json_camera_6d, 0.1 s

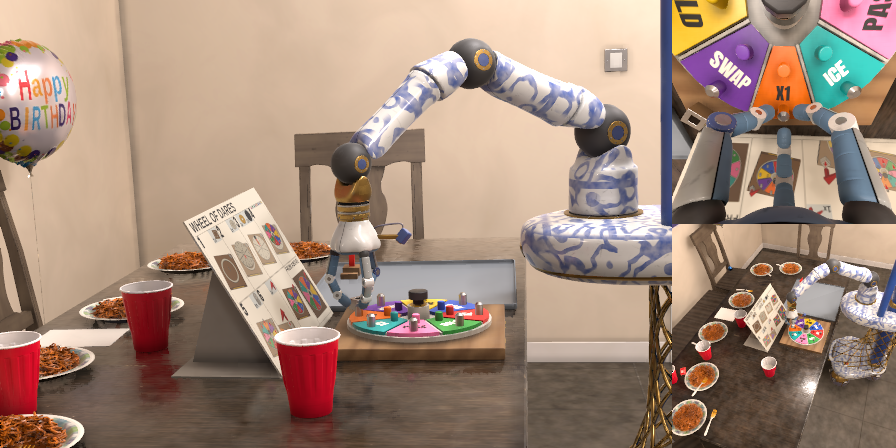R 41 138 1996, 5 99 15, -62 15 -77, 26, tips 0 -21 146, 18 10 147, -18 11 146. Base. Camera 1292, -5 -99 -16
{"arm": {"position": [0.041, 0.138, 1.996], "rotation": [0.785, 0.052, -0.617, -0.617, 0.152, -0.772], "gripper": 0.026, "thumb": [0.000, -0.021, 0.146], "index": [0.018, 0.010, 0.147], "middle": [-0.018, 0.011, 0.146]}, "base": [0.000, 0.000, 0.000]}

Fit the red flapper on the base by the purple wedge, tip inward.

{"arm": {"position": [0.040, 0.120, 1.999], "rotation": [0.785, 0.051, -0.617, -0.617, 0.154, -0.772], "gripper": 0.036, "thumb": [0.000, -0.027, 0.146], "index": [0.023, 0.013, 0.147], "middle": [-0.023, 0.014, 0.146]}, "base": [0.000, 0.000, 0.000]}
